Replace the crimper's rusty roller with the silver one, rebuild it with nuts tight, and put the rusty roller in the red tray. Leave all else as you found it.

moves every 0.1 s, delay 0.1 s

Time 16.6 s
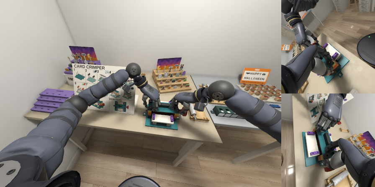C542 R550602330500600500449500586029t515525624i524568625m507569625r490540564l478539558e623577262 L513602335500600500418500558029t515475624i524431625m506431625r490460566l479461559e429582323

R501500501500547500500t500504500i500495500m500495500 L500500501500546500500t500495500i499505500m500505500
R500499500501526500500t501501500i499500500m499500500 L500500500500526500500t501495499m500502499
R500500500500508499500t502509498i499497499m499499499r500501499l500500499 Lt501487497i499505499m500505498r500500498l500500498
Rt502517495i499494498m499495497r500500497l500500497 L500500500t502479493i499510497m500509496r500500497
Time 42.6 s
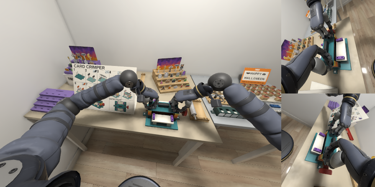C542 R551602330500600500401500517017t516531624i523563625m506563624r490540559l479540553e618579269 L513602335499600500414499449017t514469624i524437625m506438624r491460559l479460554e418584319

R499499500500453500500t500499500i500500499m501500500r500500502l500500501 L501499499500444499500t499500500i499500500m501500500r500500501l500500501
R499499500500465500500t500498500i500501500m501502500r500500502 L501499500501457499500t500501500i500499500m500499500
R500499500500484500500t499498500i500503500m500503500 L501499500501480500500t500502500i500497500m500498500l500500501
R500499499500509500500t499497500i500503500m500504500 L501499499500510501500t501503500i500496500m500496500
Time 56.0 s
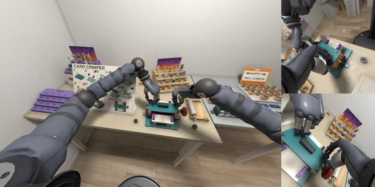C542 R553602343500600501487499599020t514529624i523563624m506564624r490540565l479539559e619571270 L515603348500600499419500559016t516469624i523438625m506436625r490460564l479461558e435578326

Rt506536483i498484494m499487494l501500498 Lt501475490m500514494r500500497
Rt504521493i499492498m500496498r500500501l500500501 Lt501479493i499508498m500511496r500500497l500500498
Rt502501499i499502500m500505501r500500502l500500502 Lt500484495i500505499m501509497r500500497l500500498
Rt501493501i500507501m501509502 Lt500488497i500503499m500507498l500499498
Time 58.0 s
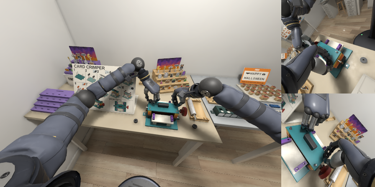C542 R553603343500600500469500595014t516533623i525564625m506560623r490540563l479539557e621571268 L515602348500600500419500559019t516471625i523437625m506436625r490457557l478459552e434578326

R497500500499462500500t504537480i496478491m500486493r500500497 Lt499495499
R497500499500457501500t501532485i498482493m500490495r500500497l500500498 Ll500500501
R496499498500456501500t496526488i498484494m500494497r500500497l500500498 Lt498494499i500501500
R495499497500456500500t492522491i498486495m501498499l500500498 Lt498493498r500500499
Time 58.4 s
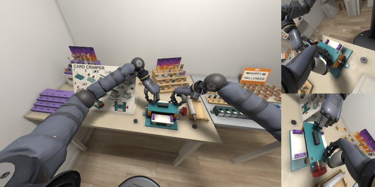C542 R553603343500600500424500565013t523533623i524566625m505557622r491540559l479540554e619572269 L515602348500600500419500559019t516471625i524437625m506437625r490458560l479460554e434578326

R494499497500455500500t493519493i499485496m501500500r499501498l500501498 Ll500500499
R494499496499455500500t495522491i498479493m501500500 Lt498495499
R495499496499455500500t497513496i499488497 Ll501500500
R497499496500455500500t504502500i499500500m500498499r501499501l500499501 Lt498494498m500504498
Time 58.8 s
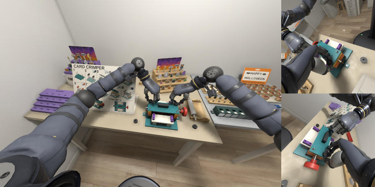C542 R553603344500600500400500507013t512534623i524565625m506558623r490541557l479541552e610572279 L515602348500600499419500559019t516470625i524437625m506436626r490458559l478460553e434578325

R498499497500464500500t508499500i499504500m500498499 Lt498495498
R499499497499481500500t507499499i499505500m500500499 Lt498497499m500503499
R500499496499505500500t504498499i500505500m500503499e505498497 Lt498495499i499502499m500505498r500500501
R500500496499533499500t502495500i500505500m500508501r500500501l501500501e525504478 Lt498489497i499505498m500508497r499500500
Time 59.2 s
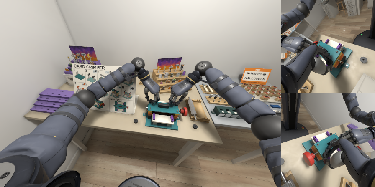C542 R552603344500600500405500468019t517530623i523570625m505557622r491540558l478540553e605570284 L515602348500600499419500559019t516470624i524436625m506435625r490458559l479460553e435578325

R501499497500551499500t500495500i501501500m500511502r499500502l500500503e535505467 Lt499485496i499507498m500510497r500500499l500499499
R501499498500554500500t498495501i501498500m501512503r499501505l500499503 Lt499483495m500510496r500499498l500499498
R500500499500552501500t497498501m501506502r499500504l500499503 Lr500499498
R499501500501550501500m501501501r500500502l501499503 Lt499486496i499503499m499507497r500499498
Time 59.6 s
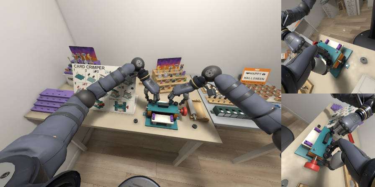C542 R552602344501600499408501538032t517523624i524571625m506570625r490540562l478539556e618572272 L515602348500600500419500559017t516470624i524438625m507437625r490457558l478459552e434578326

R499500499501548500500m500500501r500500504l500500504e511500486 Lt499491498i499501500m499505499l500500499
R499500499500549500500t499505500i500495500m500495500e498518496 Lt498495499i500499500m500503499
R500500500500552501500m500495500e486530506 Lt498496499r500501501l500500501
R501499501500544501500t500505500i500495500m500494500 Lt499496499r500501502l501501502
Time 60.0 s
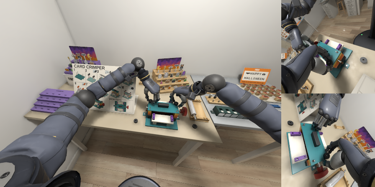C542 R552603343500600500458500591027t515526624i524567625m506568625r490540566l478539560e618578269 L515602348500600500419500559019t515471625i523437625m506436626r490457556l478459551e434578326

R500499501500523500500t501504499i499498499m500498499l501500500 Lt499496499m500503499r500501503l501501503
Rt502520494i499492497m500492496r500501498l501501498
R500500500t505535485i498485494m499486493r500500497l501500497 Lr500501502
Rt506543477i497481492m499482491r500500497l501500497 Ll500500501
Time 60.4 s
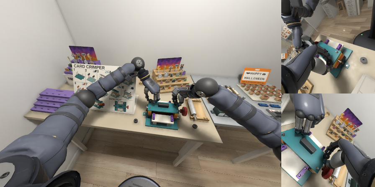C542 R552602343500600500487500599018t515529624i524562624m506563624r490540565l479539559e616579271 L515602348500600500419500559019t515471625i524437625m506436626r490458560l479460554e434578326

R500500501500490500500t505537482i497484494m499485493r500500497l501500497 L500500500500490500500
R500500501500470500500t504533485i498485495m500486494r500500497 L500500501500470500500
R500500501499454499500t503530488i499486496m500487495r500500497l500500498e509493492 L500501501500455500500
R500500501500449500500t502526489i499487496m500488495r500500497l500500498 L500501501500450500500t501495499
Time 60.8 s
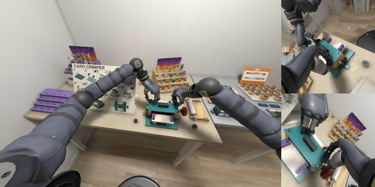C542 R552602343500600500459500591016t516531624i523562624m506563624r490540561l479539555e618577269 L515602348499600500405500532019t514471625i524436625m507436626r490459561l478460555e426580324

R500500501500450501500t501521493i498491497m499491497l500500498 L500500500500451500500t503494499i499502500m500503499r500499499e480508491
R500500501500450501500t500515495i498494498m500494498r500501497l500501498 L501500498500450500500t505493499i499503500l500500499e499527489
R500500501500448500500t500510497i499496499m500497499l500501498 L500500498500447500500t507494499e514534490
R500500501500445500500t500506499i500498500m500498500r500500499l500500499 L500500500500445500500t502497499i500501499m500502499
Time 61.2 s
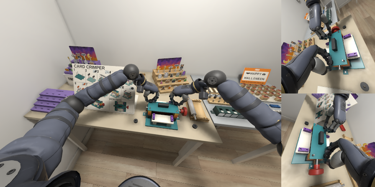C542 R552603343500600500407500537018t515530624i523563625m506563624r490540558l479540553e614576274 L515602348500600500409500458019t513471625i523437625m507436626r490458560l478460554e424589320

R500500501500442500500t500501500i501499500m500499500r500499502l500499501 L500501501500442500500t498500500i500499500m500501500r500501501l500500501
R499500500500454500500t500499500i500501500m500501500 L500500500501454500500t498501500i500498500m500499500
R500500499499478500500t499499499i500502499m500503499r500500501 L501499499501477501500t500502500i500497500m500497500
R500500499499507499500t499498500i500504500m500505500 L501500499500507501500t500503500i500496500m500496500
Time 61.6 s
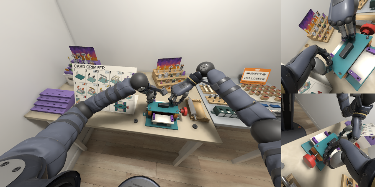C542 R552602343499600501405499467022t516527624i524564625m506563624r491540559l479539553e603573285 L515602348501600500459501409022t510472625i524435625m507436626r490459561l478460555e433591320

R500501500500536499500t499496499i500505500m500505500r500500502l501500502 L500500500500537501500t501504500i500496500m500495500r500500501l501500501
R500500500500553499500t499496500i500503501m500503501r500500503l501499502 L499500500500553501500t503503500r500500502l501501502
R501499499500556500500t500498501i500502501m500502501r500500504l500500502e532505467 L499500499500555500500t503502500l501501503
R501500499500554501500t500500501r499501503l500500502 L500499500500554499500t503501500r500500502
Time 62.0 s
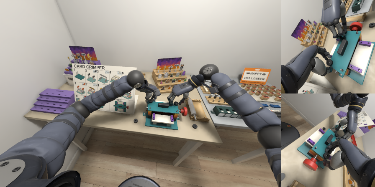C542 R552602343501600500403501523031t515523624i524569625m506569625r491540562l479539555e614577274 L515602348499600500417499444030t512476625i524431625m507430626r490459562l479460556e424589320

R500500499500552501500r499501503l500500502e515505480 L500500501500553499500t502500500r500500502l500500502e508495504
R499500500500551500500t500505500i500495500m500496500r500500503l500500504e499522490 L500500501499553500500t501494500i500504500m500505500r500501503l500500502
R499500500500553500500t500506500i500494500m500495500r500500502e486532500 L500500500499554500500i500505500m500506500
R500500501500554500500t500506500m500495500 L500500500500553499500t500495500i500505500
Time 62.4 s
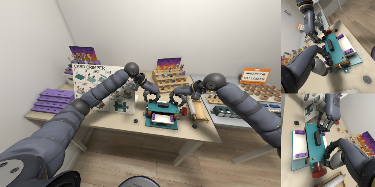C542 R552603343500600500447501585026t515526625i524567626m506567625r490540566l479539559e615584269 L515602348499600500402499521026t515474625i524433625m507433626r490460565l479461559e431585323

R501499501501536500500t500506498i499497499m500498499 L500499500500535499500t501495499m499503499
R500500500501511500500t502516495i499493497m500495497r500500497l501501498 L500499500500511500500t501486496i499506498m499506497r500499498l500500498
R499501500499482499500t501503499i499500500m500499500r500501500l501500500 L500500500501482500500t501479493i499508497m499509496r500500497
R499500500499459499500t501507499i500498500 L500500500501458500500t500485495i499505498m500506497l501500497
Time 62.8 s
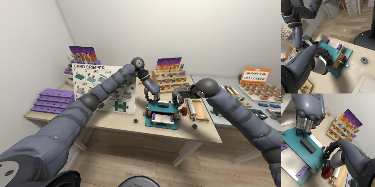C542 R552603343500600501482499598019t514529624i524562625m506563624r490540565l479539559e614586270 L515602348500600500416500555018t516470624i523437625m506437625r490460565l479461559e435584324

R500500500499448500500t501516496i499493499m500495499r500500499l500500498 L500499500500448500500t501484495i499506498m500507497r500500497
R501500501500446500500t502525492i498488496m499490496r500500497 L501499500500446500500t505483495i499507498m500508497r500500497l501499497
R501500501500445501500t501521493i498489496m500491496l501500497 L501500500500446500500t508481494i498510498m500510497e490515490
R500499501500444501500t500515495i499492497m500495497r500500497l501501497 L500499499500445500500t511479493i498509497m500510496r499500497l500500498e504519492
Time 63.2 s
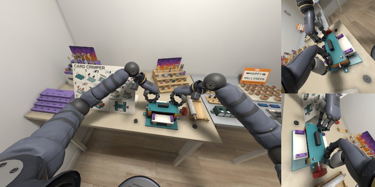C542 R552603343501600500419501558017t516530624i523563625m506562624r490541563l479539557e614583272 L515603348499600500402499481015t508468623i524438624m506437624r491460561l479460555e425589319

R500499501500443500500t500508498i500496499m500497499r500500499l500500499 L500499499500443500500t508489497i499505498m500505498r500500499
R500499501500442500500t500501500i500499500m499500500r500500501l500500501 L500499499500441500500t504501501i500501500m500499500r500500501l500500501
R499499500500452500500t499499500i500501500m500501500 L502498497501451500500t503505501i500499500m500496501
R500499499499475500500t499497500i499502500m500503500l500500501 L502499498501474500500t503505501i499498500m500495501
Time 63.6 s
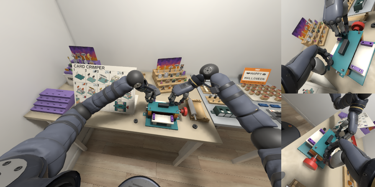C542 R552602343500600501402500479019t517529625i524564626m506562624r490540563l479539556e602578284 L515602348501600499448500414015t506467623i525437625m506438624r491460560l479460555e433593319

R501500499499504500500t499497500i499503500m500505501 L501500499500504501500t503505500i499496499m500496500
R500500499500533500500t499496500i500505500m500506501r500500501l500500501 L500501499500534502500i500496500m500496500
R500500499500551499500t499497500r500500502l500500502 L500500499500552501500t502503500i500498500
R500499499500557500500 L500499499500557500500t502502500i500499500r500500501l500500501
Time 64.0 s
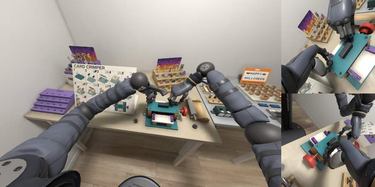C542 R552602343501600500400501499029t516525625i523569626m506568625r490540564l479539557e608581278 L515603348499600500432500427025t509473623i524433625m507433625r491460561l479460555e428592319

R500500499500557501500r500500502 L499499501500557500500t503502501i500499500m500499500r500500502l500500502
R500501499500555501500l500500501e508519480 L499500501499555499500t504502501i500498500m500499500r500499503
R500500500500554500500t499506500i500494500m500495500e493527491 L500500501499554499500t505496501i500502501m500504501r499500504l500501503
R499500501500555500500 L500500501500555499500
